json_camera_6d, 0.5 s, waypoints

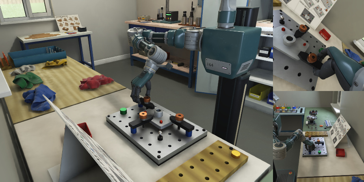R 27 42 982, 3 91 41, -81 26 -53, 32, tips 15 23 124, 24 69 125, 6 70 125, -10 40 66, -22 39 59. Base. Camera 484, -4 -91 -41
{"arm": {"position": [0.027, 0.042, 0.982], "rotation": [0.592, 0.315, -0.742, -0.806, 0.261, -0.532], "gripper": 0.032, "thumb": [0.015, 0.023, 0.124], "index": [0.024, 0.069, 0.125], "middle": [0.006, 0.070, 0.125], "ring": [-0.010, 0.040, 0.066], "little": [-0.022, 0.039, 0.059]}, "base": [0.000, 0.000, 0.000]}

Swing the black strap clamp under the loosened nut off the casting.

{"arm": {"position": [0.027, 0.041, 0.982], "rotation": [0.592, 0.315, -0.742, -0.806, 0.260, -0.532], "gripper": 0.009, "thumb": [0.019, 0.056, 0.112], "index": [0.021, 0.050, 0.120], "middle": [0.005, 0.051, 0.118], "ring": [-0.010, 0.040, 0.064], "little": [-0.021, 0.039, 0.057]}, "base": [0.000, 0.000, 0.000]}
